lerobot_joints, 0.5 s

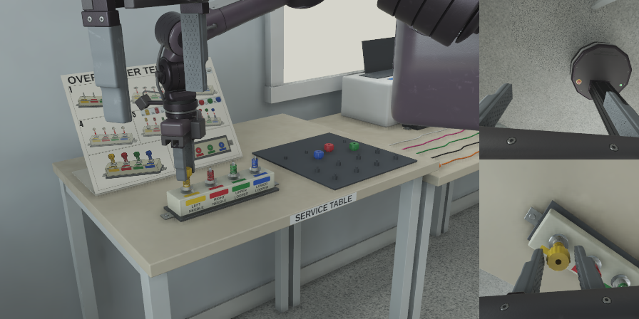R joints 92 9 -111 66 -71 10 138, 559 -52 942, 0 0 -100, 17 -99 0, 36. L joints 28 137 -10 131 -77 47 119, 286 394 1220, 0 0 -100, 0 -100 0, 110. Torso joints 808. Base. Camera 37 742 1308, 42 -84 -34, -90 -43 -3
{"right_j1.pos": 92.0, "right_j2.pos": 9.4, "right_j3.pos": -111.3, "right_j4.pos": 65.7, "right_j5.pos": -71.4, "right_j6.pos": 10.3, "right_j7.pos": 137.7, "right_grip.pos": 33, "left_j1.pos": 28.5, "left_j2.pos": 137.5, "left_j3.pos": -10.3, "left_j4.pos": 130.8, "left_j5.pos": -77.3, "left_j6.pos": 46.6, "left_j7.pos": 119.5, "left_grip.pos": 100, "t1.pos": 807.9, "forward.pos": 0.0, "left.pos": 0.0, "turn_left.pos": 0.0}

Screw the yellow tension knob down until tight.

{"right_j1.pos": 99.5, "right_j2.pos": 5.8, "right_j3.pos": -125.2, "right_j4.pos": 69.0, "right_j5.pos": -60.7, "right_j6.pos": 20.4, "right_j7.pos": 78.6, "right_grip.pos": 33, "left_j1.pos": 28.5, "left_j2.pos": 137.4, "left_j3.pos": -10.4, "left_j4.pos": 130.9, "left_j5.pos": -77.3, "left_j6.pos": 46.5, "left_j7.pos": 119.6, "left_grip.pos": 100, "t1.pos": 808.7, "forward.pos": 0.0, "left.pos": 0.0, "turn_left.pos": 0.0}
